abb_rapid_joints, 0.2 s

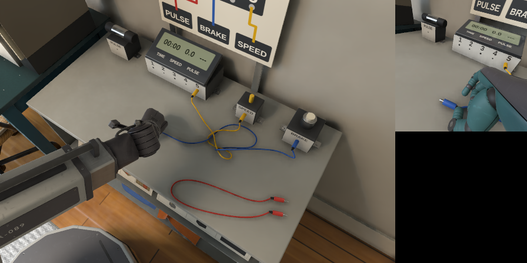R joints -4 72 43 -135 52 142, 595 180 23, -21 38 -90, 88 48 0, 9, tips 17 28 104, 17 68 105, 6 36 86, -8 32 78, -18 32 70. Torso joints 578. Base. Camera 456 -329 827, 29 42 -86, 79 -61 -3
MoveAbsJ [-4.3,71.7,43.3,-134.8,52.4,141.8], vmax, fine, tool0;
g_MoveTo 9.4;
Set_thumb [17.2,27.7,104.1];
Set_index [17.4,68.3,105.5];
Set_middle [6.3,35.9,86.2];
Set_ring [-8.4,31.6,78.1];
Set_little [-18.4,32.1,70.1];
Set_torso [577.7];
Set_base [0.0,0.0,0.0];

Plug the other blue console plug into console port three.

MoveAbsJ [-6.0,70.3,39.9,-134.7,49.3,143.3], vmax, fine, tool0;
g_MoveTo 9.1;
Set_thumb [17.5,27.5,104.7];
Set_index [17.3,67.9,105.3];
Set_middle [6.2,36.1,86.5];
Set_ring [-8.5,31.4,77.6];
Set_little [-18.2,32.2,70.3];
Set_base [0.0,0.2,0.0];
